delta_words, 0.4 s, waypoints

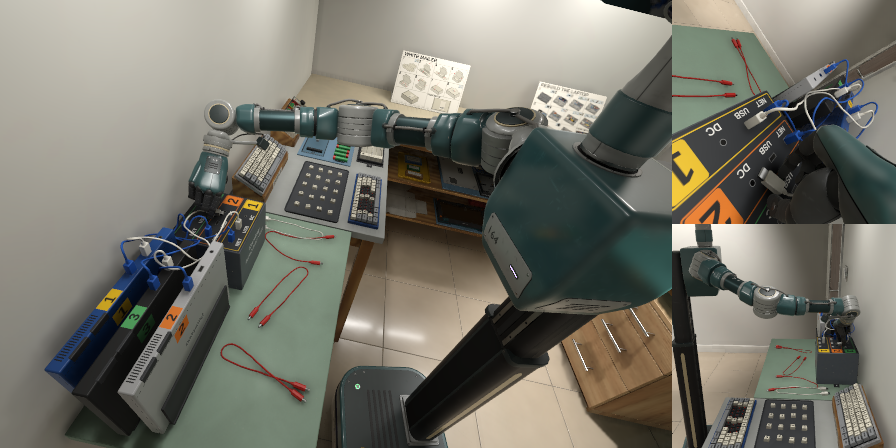R -223 550 590, -20 98 -7, 12 -4 -99, 10, tips 15 29 124, 15 65 125, 7 44 74, -10 40 66, -22 39 60. Base. Camera 716, 11 68 73, 99 -16 0

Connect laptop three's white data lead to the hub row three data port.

R right 1 down 3 tipaway 0 close 8t500505500i500494500m500500500r500500500l500500500 B500500500
